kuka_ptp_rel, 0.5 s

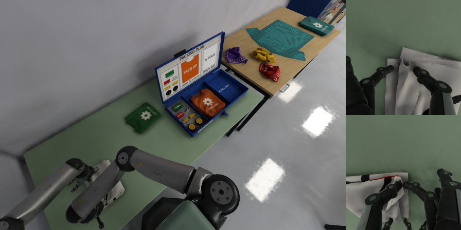R joints 82 -21 -112 76 -68 -13 97, 417 195 31, 18 6 -98, -1 100 6, 0, tips 0 -11 144, 23 78 145, 0 6 144, -23 78 145. L joints 92 17 -125 81 -59 -8 -115, 611 161 27, 21 14 -97, 1 -99 -14, 40, tips 0 30 145, 23 -103 129, 0 -28 146, -23 -103 129. Torso joints 776. Base. Camera 153 -86 1053, 38 -36 -85, -66 -75 3

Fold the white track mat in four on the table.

R: PTP_REL {A1 -0.07, A2 -0.03, A3 -0.07, A4 -0.07, A5 0.06, A6 -0.03, A7 -0.03}
L: PTP_REL {A1 -1.59, A2 1.78, A3 2.91, A4 -0.18, A5 -2.34, A6 -2.15, A7 -2.17}
L: GRIP(39.6)
L: SET_thumb({thumb_x 0.0, thumb_y -0.4, thumb_z -1.2})
